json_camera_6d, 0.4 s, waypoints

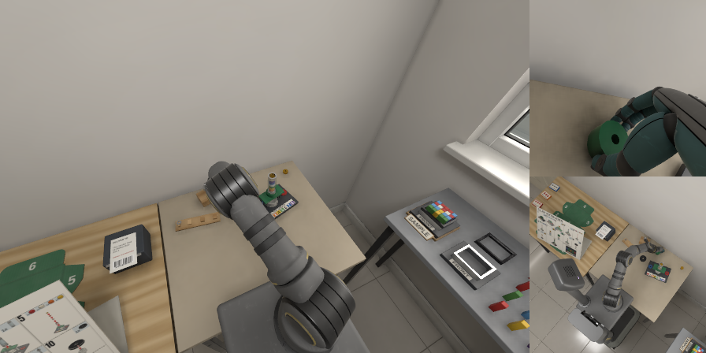R -109 44 949, -1 64 76, 35 -71 61, 37, tips 13 14 105, 18 64 105, 3 63 105. Base. Camera 750, 0 -67 -74
{"arm": {"position": [-0.109, 0.044, 0.949], "rotation": [-0.938, -0.273, 0.213, 0.346, -0.715, 0.608], "gripper": 0.037, "thumb": [0.013, 0.014, 0.105], "index": [0.018, 0.064, 0.105], "middle": [0.003, 0.063, 0.105]}, "base": [0.000, 0.000, 0.000]}

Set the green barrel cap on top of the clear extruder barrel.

{"arm": {"position": [-0.108, 0.026, 0.929], "rotation": [-0.941, -0.267, 0.207, 0.338, -0.718, 0.609], "gripper": 0.019, "thumb": [0.014, 0.033, 0.101], "index": [0.018, 0.052, 0.103], "middle": [0.003, 0.057, 0.104]}, "base": [0.000, 0.000, 0.000]}
